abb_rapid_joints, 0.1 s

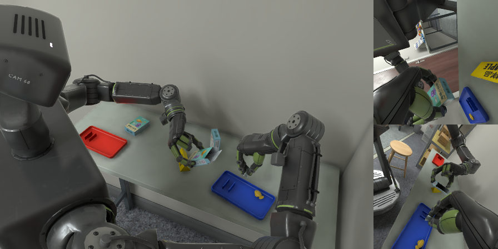R joints 68 26 -51 78 98 -98 -63, 490 -97 149, 0 -1 -100, -37 93 -1, 0, tips 17 39 125, 25 54 126, 7 51 127, -10 43 56, -22 42 51. L joints 52 47 -61 99 130 -65 -150, 422 53 111, 36 -82 -44, 92 40 1, 51, tips 15 -14 124, 24 -80 125, 6 -80 125, -10 -43 56, -22 -42 51. Torso joints 380. Base. Camera 40 -445 773, 43 63 -65, 83 -56 1
T_ROB_R: MoveAbsJ [68.5,26.4,-50.7,77.6,98.0,-98.0,-62.9], vmax, fine, tool0;
T_ROB_R: g_MoveTo 0.0;
T_ROB_R: Set_thumb [17.0,38.9,125.3];
T_ROB_R: Set_index [24.6,53.5,125.7];
T_ROB_R: Set_middle [7.1,51.2,127.0];
T_ROB_R: Set_ring [-10.4,43.1,56.0];
T_ROB_R: Set_little [-21.9,41.8,50.6];
T_ROB_L: MoveAbsJ [52.0,47.4,-60.9,99.2,130.4,-64.9,-149.9], vmax, fine, tool0;
T_ROB_L: g_MoveTo 51.3;
T_ROB_L: Set_thumb [14.9,-13.6,124.5];
T_ROB_L: Set_index [23.6,-80.3,125.3];
T_ROB_L: Set_middle [6.0,-79.6,125.4];
T_ROB_L: Set_ring [-9.7,-43.2,55.6];
T_ROB_L: Set_little [-22.2,-42.3,50.7];
Set_torso [380.2];
Set_base [0.0,0.0,0.0];

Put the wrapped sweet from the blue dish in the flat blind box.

T_ROB_R: MoveAbsJ [72.0,23.0,-50.6,79.6,98.8,-99.6,-56.7], vmax, fine, tool0;
T_ROB_R: Set_thumb [15.8,54.2,119.9];
T_ROB_R: Set_index [22.8,47.6,123.5];
T_ROB_R: Set_middle [5.7,41.7,122.2];
T_ROB_R: Set_ring [-10.2,43.0,55.9];
T_ROB_R: Set_little [-21.4,41.5,50.9];
T_ROB_L: g_MoveTo 36.7;
T_ROB_L: Set_thumb [15.3,-30.6,122.4];
T_ROB_L: Set_index [22.9,-73.3,124.8];
T_ROB_L: Set_middle [5.5,-70.6,123.8];
T_ROB_L: Set_ring [-9.8,-43.4,55.5];
T_ROB_L: Set_little [-21.7,-41.9,51.1];
